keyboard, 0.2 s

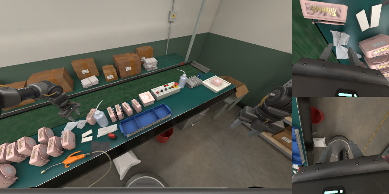R 447 433 205, 0 100 0, 80 0 -60, 56. L -530 632 404, 0 100 0, -17 0 -99, 50. Base. Head 0 46. Camera 741, 0 72 70, 100 0 0

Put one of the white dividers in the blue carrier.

L> r44
